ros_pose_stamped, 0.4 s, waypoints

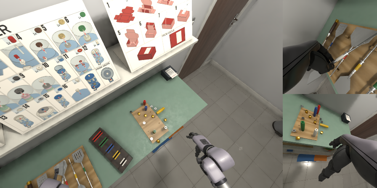R 195 -337 213, -21 1 -98, 98 4 -21, 96, tips 15 -12 123, 26 105 124, 5 106 125, -16 106 122, -40 102 103. L 32 510 128, -21 -21 -95, 31 -94 14, 5, tips 15 -36 124, 21 -56 126, 5 -56 125, -12 -42 56, -28 -39 52. Base. Camera 221 -7 992, 44 -5 -90, -11 -99 0
right_pose: {position: {x: 0.1947, y: -0.3369, z: 0.2135}, orientation: {x: -0.691, y: -0.715, z: 0.070, w: 0.076}}
right_gripper: {position: 0.0960}
right_thumb: {thumb_x: 0.0150, thumb_y: -0.0120, thumb_z: 0.1231}
right_index: {index_x: 0.0259, index_y: 0.1054, index_z: 0.1244}
right_middle: {middle_x: 0.0050, middle_y: 0.1063, middle_z: 0.1253}
right_ring: {ring_x: -0.0161, ring_y: 0.1062, ring_z: 0.1217}
right_little: {little_x: -0.0397, little_y: 0.1020, little_z: 0.1032}
left_pose: {position: {x: 0.0325, y: 0.5096, z: 0.1283}, orientation: {x: 0.978, y: 0.147, z: -0.121, w: 0.090}}
left_gripper: {position: 0.0047}
left_thumb: {thumb_x: 0.0149, thumb_y: -0.0364, thumb_z: 0.1240}
left_index: {index_x: 0.0212, index_y: -0.0560, index_z: 0.1255}
left_middle: {middle_x: 0.0050, middle_y: -0.0563, middle_z: 0.1248}
left_ring: {ring_x: -0.0117, ring_y: -0.0421, ring_z: 0.0557}
left_little: {little_x: -0.0276, little_y: -0.0394, little_z: 0.0515}
base: {forward: 0.0000, left: 0.0000, turn_left: 0.000}

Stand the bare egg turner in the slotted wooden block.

right_pose: {position: {x: 0.1948, y: -0.3369, z: 0.2136}, orientation: {x: -0.691, y: -0.715, z: 0.071, w: 0.076}}
left_pose: {position: {x: 0.0729, y: 0.4517, z: 0.1714}, orientation: {x: 0.930, y: 0.035, z: -0.183, w: 0.316}}
left_gripper: {position: 0.0000}
left_thumb: {thumb_x: 0.0171, thumb_y: -0.0527, thumb_z: 0.1184}
left_index: {index_x: 0.0202, index_y: -0.0463, index_z: 0.1218}
left_middle: {middle_x: 0.0050, middle_y: -0.0495, middle_z: 0.1216}
left_ring: {ring_x: -0.0115, ring_y: -0.0418, ring_z: 0.0563}
left_little: {little_x: -0.0273, little_y: -0.0391, little_z: 0.0523}
